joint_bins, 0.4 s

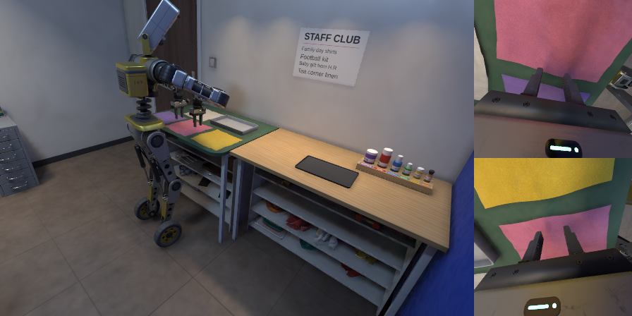R joints 62 32 -94 117 60 -85 -11, 312 -80 857, 0 0 -100, -99 -14 0, 41. L joints 56 44 -90 126 -124 86 2, 287 130 858, 0 0 -100, -99 -15 0, 40. Torso joints 473. Base. Camera -572 -1420 1451, 61 64 -47, 74 -67 6

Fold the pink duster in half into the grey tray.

121 125 118 115 118 141 125 95 117 124 120 115 113 116 126 93 128 128 128 128
